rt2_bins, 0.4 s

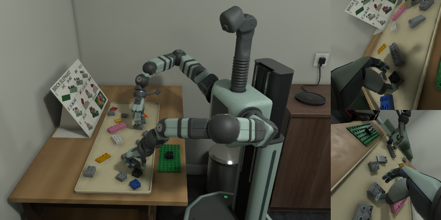R 420 -279 833, -1 1 -100, 52 86 1, 43, tips 13 12 104, 20 67 106, 6 67 105, -8 34 55. L 512 63 825, 1 0 -100, -70 71 0, 42, tips 13 -12 105, 20 -67 106, 5 -67 105, -8 -34 56. Base. Camera 674 980 1586, -26 -84 -48, -96 29 0

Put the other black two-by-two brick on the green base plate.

0 128 127 124 127 128 128 119 128 128 128 128 128 128 128 128 128 128 128 128 128 128 128 128 128 128 120 128 128 128 128 128 128 128 128 128 128 128 128 128 128 128
